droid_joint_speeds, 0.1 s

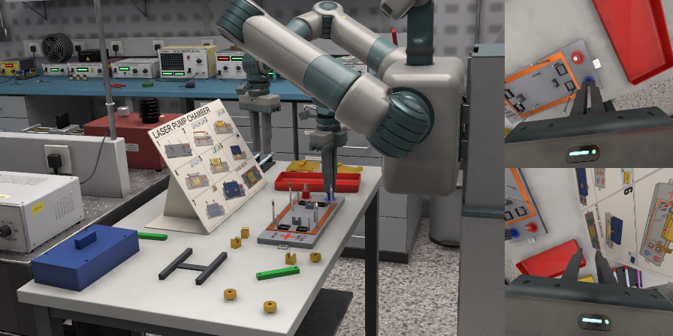R joints 120 37 -118 116 -72 72 6, 528 -179 123, 0 0 -100, 91 -42 0, 32. L joints 122 -7 -112 132 -79 50 112, 295 -73 53, 0 0 -100, -28 -96 0, 8. Torso joints 642. Base. Camera -103 1553 633, 34 -89 -29, -94 -34 -5

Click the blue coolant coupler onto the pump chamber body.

[0.00, 0.00, 0.00, -0.01, 0.00, 0.00, -0.01, 0.75, -0.04, -0.03, -0.06, -0.01, -0.08, -0.02, 0.04, 1.00, -0.001, 0.000, 0.000, 0.00]
